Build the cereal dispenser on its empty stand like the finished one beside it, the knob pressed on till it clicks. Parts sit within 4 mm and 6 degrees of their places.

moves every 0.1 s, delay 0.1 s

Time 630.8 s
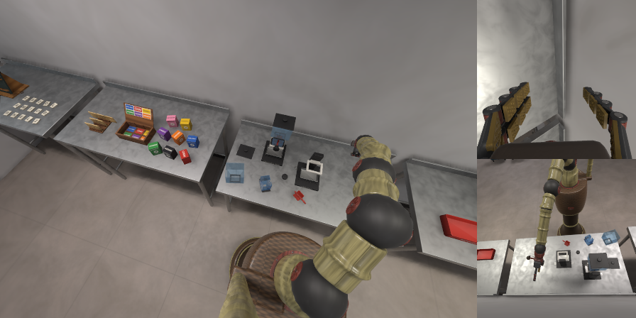C561 R689738411545576547522439576090e605625308

R478485515506493502500
R478486515506493502500
R472486516506492504500
R459481519507489506500
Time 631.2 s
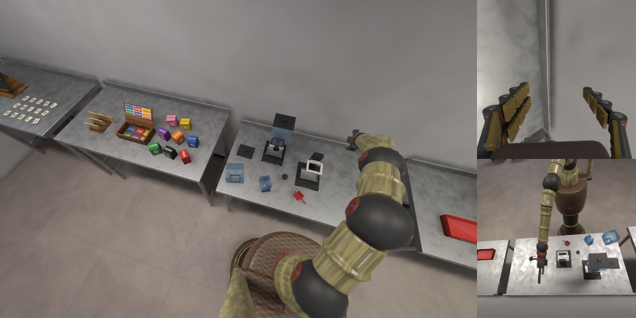C561 R680733418537573558517434573090e601624305

R450478520507486507500e482521488
R441480517506485509500
R436482512504484512500
R433484500500484513500
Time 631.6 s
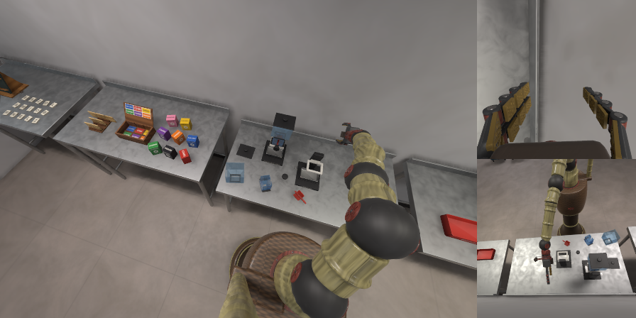C561 R659724426517570569511429570090e593627299

R433487489497484514500
R432488480494485515500
R432489475492485515500
R434490471490485515500
